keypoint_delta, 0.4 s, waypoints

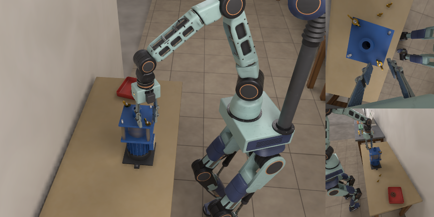R -64 941 990, 0 100 1, 90 0 44, 53. Base. Camera 1212, 0 66 75, 100 0 0

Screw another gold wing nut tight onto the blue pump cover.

R499500500550499460454499537 B500500500
